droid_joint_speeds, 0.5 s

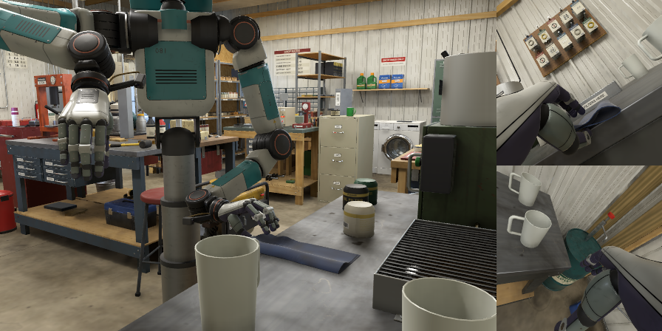R joints 91 49 -109 115 -137 63 -97, 517 -153 222, 0 0 -100, 100 0 0, 93, tips 15 -10 122, 21 103 119, 4 105 123, -13 105 119, -28 101 98. L joints 0 20 -61 87 -77 -97 116, 364 171 18, 65 46 -61, -43 -44 -79, 29, tips 15 -28 122, 22 -69 123, 4 -76 123, -13 -77 120, -27 -79 107. Torso joints 603. Camera 1222 -47 331, -96 21 -16, 21 98 -1

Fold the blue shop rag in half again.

[0.00, 0.00, 0.00, 0.00, 0.00, 0.00, 0.00, 0.00, 0.000, 0.000, 0.000, 0.000, 0.000, 0.000, 0.000, 0.000, 0.000, 0.000, 0.000, 0.000, 0.000, 0.000, 0.000, 0.00, 0.00, 0.00, 0.00, 0.00, 0.00, 0.00, 1.00, 0.003, -0.027, -0.007, 0.000, 0.019, -0.004, 0.000, -0.016, 0.001, 0.000, -0.014, -0.002, -0.001, -0.003, 0.001, 0.000]
